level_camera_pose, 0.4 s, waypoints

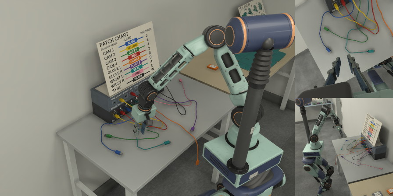R -32 1001 1171, -13 97 21, 84 0 54, 28. Base. Camera 1149, 0 57 82, 100 0 0
R492750543487597521584500554028 B500500500

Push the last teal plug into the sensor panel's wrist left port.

R502756549497595531599500511028
